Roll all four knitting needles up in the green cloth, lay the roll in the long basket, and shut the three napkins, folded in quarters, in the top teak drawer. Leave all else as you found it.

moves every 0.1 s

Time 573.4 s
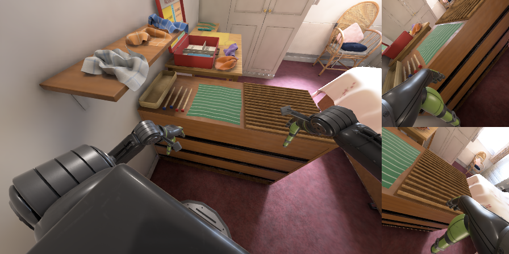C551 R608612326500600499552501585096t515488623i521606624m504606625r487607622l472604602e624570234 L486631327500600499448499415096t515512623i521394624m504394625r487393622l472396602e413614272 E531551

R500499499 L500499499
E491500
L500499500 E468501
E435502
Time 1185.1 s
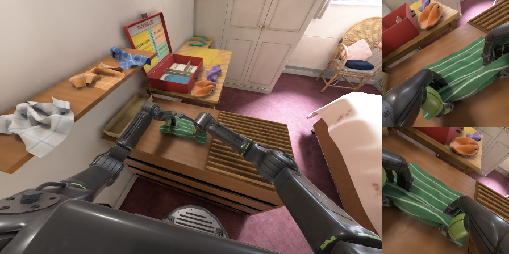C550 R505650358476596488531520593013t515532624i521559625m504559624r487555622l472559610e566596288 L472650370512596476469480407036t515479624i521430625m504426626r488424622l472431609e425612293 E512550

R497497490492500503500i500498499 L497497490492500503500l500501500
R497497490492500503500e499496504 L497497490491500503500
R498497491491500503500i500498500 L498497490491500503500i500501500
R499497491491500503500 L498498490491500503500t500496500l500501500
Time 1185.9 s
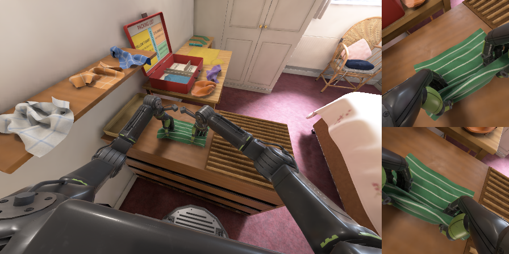C550 R502648350467586461527548583011t515532624i521558625m504558624r487554622l472557610e564593290 L469649362503586449472452417027t515474624i521433625m504429626r488425621l473433609e427608299 E512550

R499499494490500503500 L499498494489500504500t500497499i500502499m500504499l500502500
R499499494490500503500t501504499i500498499e493491506 L499499494489500504500t500497499i500502500l500502500
R499499495489500504500e494487508 L499499494490500504500
R499499495490501504500e494487508 L499499495490500504500t500498500
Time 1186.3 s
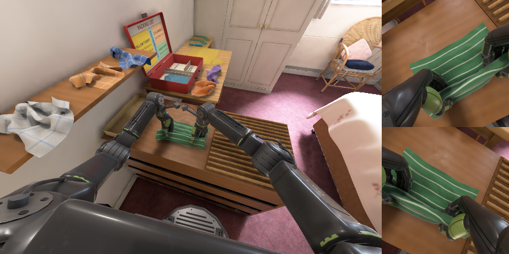C550 R501648347463576447524563574010t515533623i521558625m504558624r487554622l472557610e561590292 L468648359499577436475438426023t515472623i521435625m504432625r488425621l473436609e431604303 E512550

R500498495491501503500e493488508 L500499495491500503500m500502500
R500498496492500502500e493490504 L500498496492500502500t500498500i500501500
R500499497495500501500e493494504 L500499497494500502500m500502500l500501500
R500499498498500501500 L500499498t500498500i500502500m500503500
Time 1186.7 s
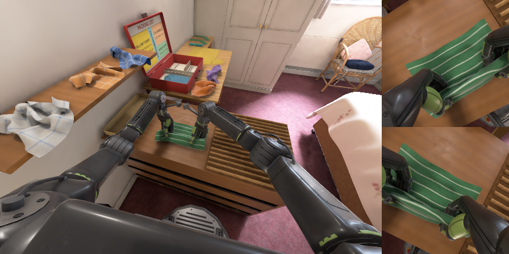C550 R500648345460570440522570567010t515533623i521558625m504558624r487554622l473557610e559586294 L467648358496569428478429433021t515470623i521436625m504433625r488426621l473436609e434601307 E512550

Ll500501500
R501499499500500500500 Lt500497500l500502500
Li500502499m500503499
Ll500502500
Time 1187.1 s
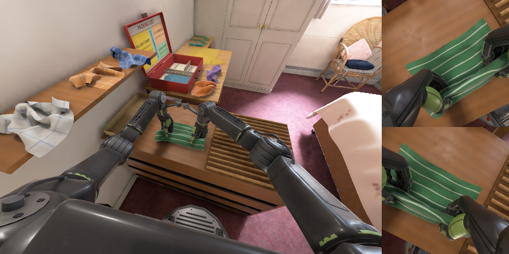C550 R500648345460569440522571567010t515533623i521558625m504558624r487554622l473557610e558586294 L467648358496569428478429433018t515469624i521438624m504434625r488426621l473438609e434601307 E512550

Lt500497499m500503499
hold
hold
R502498500 L501498500501500500500
